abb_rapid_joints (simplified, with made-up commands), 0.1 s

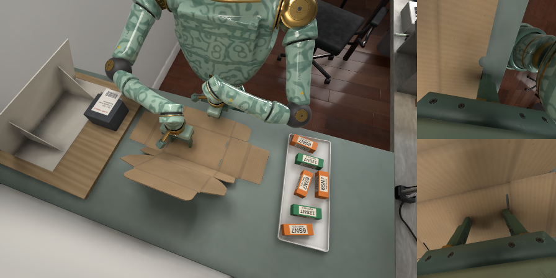R joints 69 18 -77 93 101 -116 110, 458 -46 15, 1 0 -100, -1 -100 0, 70. L joints 57 23 -78 122 115 -132 50, 280 58 14, -18 1 -98, -98 3 18, 0. Torso joints 323. Base. Camera 765 210 820, -40 -17 -90, -33 94 -4
T_ROB_R: MoveAbsJ [68.9,17.7,-76.7,93.0,101.3,-116.2,110.0], v10, fine, tool0;
T_ROB_R: g_MoveTo 69.9;
T_ROB_L: MoveAbsJ [57.1,23.3,-77.7,122.3,114.6,-131.9,49.6], v10, fine, tool0;
T_ROB_L: g_MoveTo 0.0;
Set_torso [322.9];
Set_base [0.0,0.0,0.0];

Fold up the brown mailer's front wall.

T_ROB_R: MoveAbsJ [67.8,17.6,-76.8,92.4,100.0,-115.4,108.9], v50, fine, tool0;
T_ROB_R: g_MoveTo 70.0;
T_ROB_L: MoveAbsJ [57.4,23.3,-77.1,121.0,114.4,-132.0,48.4], v80, fine, tool0;
T_ROB_L: g_MoveTo 0.5;
Set_torso [321.9];
Set_base [0.1,0.0,0.0];
